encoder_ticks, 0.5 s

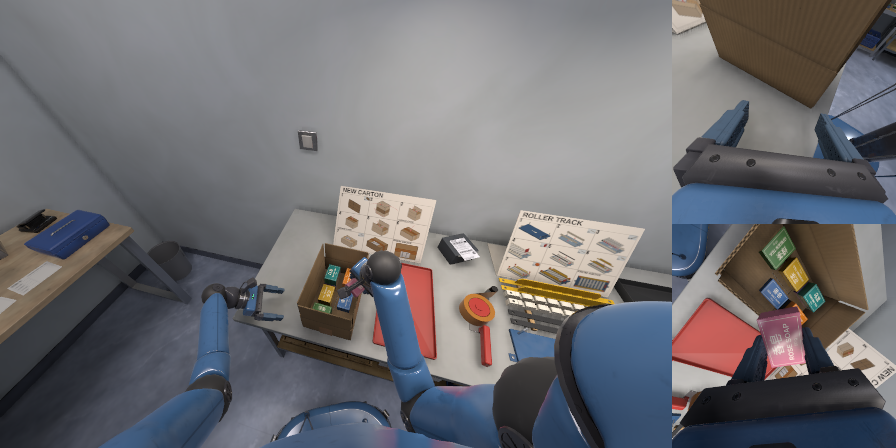R joints -10 1 135 0 -114 67, 448 -149 253, 38 7 -92, 76 54 35, 49. L joints 13 16 65 56 -98 74, 507 131 75, -3 -85 -53, -100 3 0, 94. Torso joints 774. Base. Camera 110 -14 881, 69 -12 -72, -17 -99 0
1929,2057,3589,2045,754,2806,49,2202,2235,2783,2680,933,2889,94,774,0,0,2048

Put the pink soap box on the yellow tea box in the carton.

1833,2266,3199,2049,763,2567,39,2201,2234,2783,2680,933,2890,94,774,0,0,2048
